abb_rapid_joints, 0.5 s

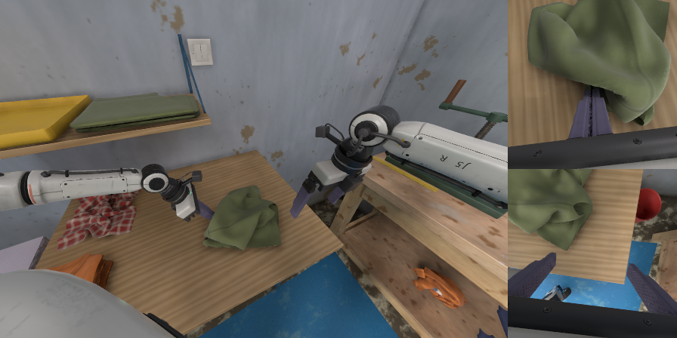R joints 93 14 -87 80 -87 82 -163, 511 23 1010, 7 19 -98, 77 -64 -7, 128. L joints 41 85 -64 115 83 -44 -13, 431 338 868, 36 -31 -88, -65 -76 1, 2. Torso joints 400. Base. Head 26 37. Camera 148 38 1382, 72 35 -61, 44 -90 0
T_ROB_R: MoveAbsJ [92.7,13.6,-86.7,80.0,-87.4,82.3,-163.3], vmax, fine, tool0;
T_ROB_R: g_MoveTo 128.0;
T_ROB_L: MoveAbsJ [41.3,84.8,-63.9,114.8,83.1,-43.7,-12.8], vmax, fine, tool0;
T_ROB_L: g_MoveTo 2.0;
Set_torso [399.7];
Set_base [0.0,0.0,0.0];
Set_head [25.9,37.3];

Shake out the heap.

T_ROB_L: MoveAbsJ [45.4,88.6,-59.2,116.5,89.9,-51.0,-14.6], vmax, fine, tool0;
T_ROB_L: g_MoveTo 3.9;
Set_base [-0.1,0.0,0.0];
